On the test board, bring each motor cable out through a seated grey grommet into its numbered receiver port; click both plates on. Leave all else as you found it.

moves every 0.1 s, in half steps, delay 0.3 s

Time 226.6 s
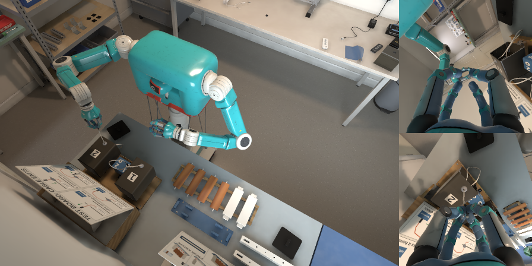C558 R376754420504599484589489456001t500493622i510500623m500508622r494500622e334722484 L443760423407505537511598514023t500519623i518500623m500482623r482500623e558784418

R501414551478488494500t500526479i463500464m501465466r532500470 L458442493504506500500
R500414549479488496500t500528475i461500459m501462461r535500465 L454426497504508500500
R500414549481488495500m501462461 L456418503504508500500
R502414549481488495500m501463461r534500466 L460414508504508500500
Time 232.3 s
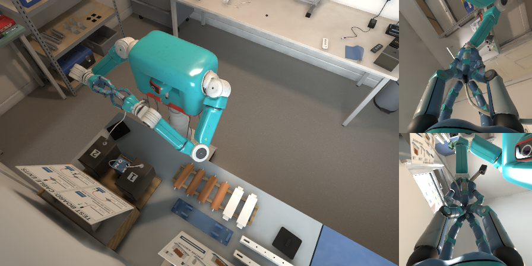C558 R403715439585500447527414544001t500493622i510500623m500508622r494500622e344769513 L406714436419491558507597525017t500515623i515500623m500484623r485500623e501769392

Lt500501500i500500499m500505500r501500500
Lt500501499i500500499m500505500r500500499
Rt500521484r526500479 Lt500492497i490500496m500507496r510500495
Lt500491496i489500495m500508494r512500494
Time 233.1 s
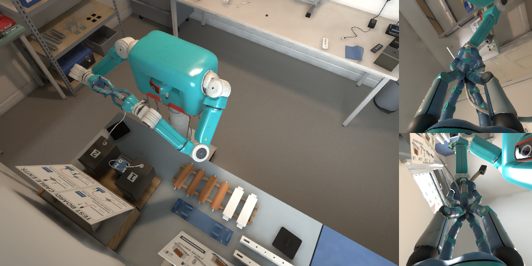C558 R403715439585500448527414544001t500493622i510500623m500508622r494500622e344769513 L406714436419491558507597525006t500511623i511500623m500491623r491500623e501769392

Rt500527477i462500462m500464465r534500467 Lt500490495i486500493m500511494r513500493
Rt500528475i461500459m500463462r535500464 Lt500489494i485500492m500511494r514500492
Rr534500465 Li484500491m500512493r516500491
Lt500487493i483500490m500513492r517500490
Lt500487492i481500488m500514491r518500488
Lt500486491i480500487m500515490r519500487
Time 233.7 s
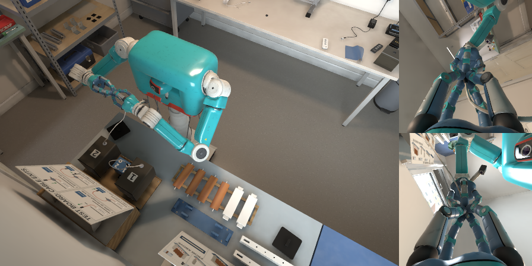C558 R403715439585500448527414544001t500493622i510500623m500508622r495500621e344769513 L406714436419491558507597525004t500510623i510500623m500493622r492500623e501769392

Lt500485491i479500486m500516490r520500486
Li478500485m500517489r521500485
Lt500484490i477499484m500518488r522499484
Rt500522483i467500472m500469474r528500476 Lt500483489i476499483m500519487r523499483
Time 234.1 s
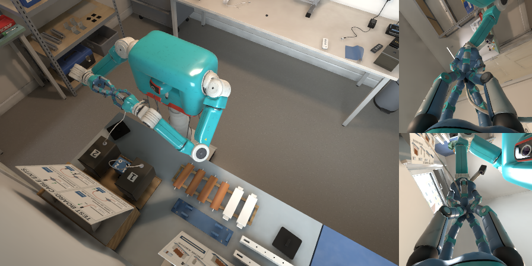C558 R403715439585500448527414544001t500493622i510500623m500508622r495500621e344769513 L406714436419491558507597524004t500510623i510500623m500493622r492500623e501769392

Rt500508495i487500492m500488493r511500493 Lt500482488i475499482r524499482
Rt500499500i501500500m500501500r499500500 Lt500481488i474499481m500521486r525499481
Rt500498500i502500500m500502500r498500500 Lt500481487i473499480m500521485r526499480
Rt500498500i502500500m500503500r497500500 Lt500480487i472499479m500523484r526499480
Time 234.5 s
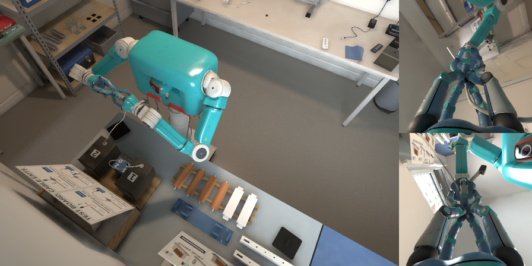C558 R403715439585500448527414544001t500493622i510500623m500508622r495500621e344769513 L406713436419491558507597524003t500510623i509500623m500493622r492500623e501769392

Rt500497499i503500499m500504500r496500500 Lt500479486i471499477m500523483r526499479
Rt500488500i510500499m500513501r486500501 Lt500479485i470499476m500524482r527499478
Rm500514501r487500501 Lt500478484i469499475m500525481r528499477
Ri507500500m500509501 Lt500477483i468499473r529499476
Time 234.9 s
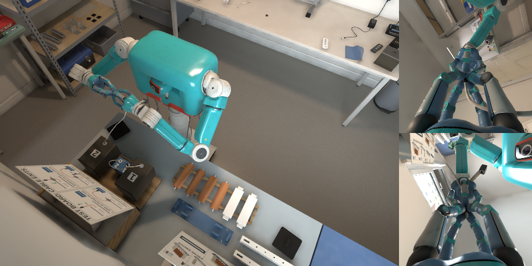C558 R403715439585500447527414544006t500490622i513500624m500509622r492500622e344769513 L406714436419491558507597525003t500510623i509500623m500494622r494500622e501769392

Rt500497501r495500501 Li467499472m501526479r530499475
Lt500476482i467499471m501527478r530499474
Lt500475481i466499469m501528477r531499472
R497498503 Li465499468m501529476r532499471
